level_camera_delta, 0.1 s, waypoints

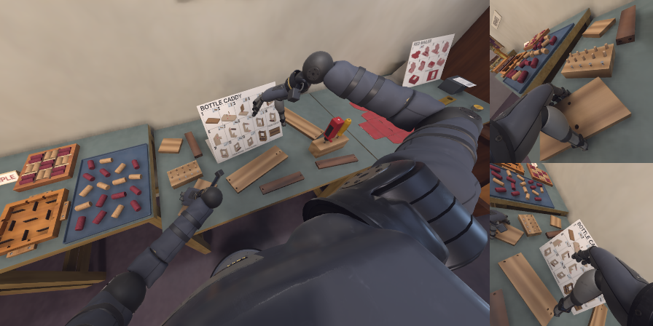R 88 404 476, 0 100 0, -87 0 50, 96, tips 15 -12 123, 21 106 124, 4 106 125, -13 107 122, -28 104 102. L -209 703 280, -3 99 10, 94 6 -33, 96, tips 15 9 124, 21 -103 125, 4 -102 125, -13 -103 122, -27 -95 106. Base. Head -31 56. Camera 721, 0 83 56, 100 0 0

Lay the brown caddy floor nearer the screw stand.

R500500500500500501500t500500500 L500499500500500500500t500501500i500499500m500498500r500498500l500498500
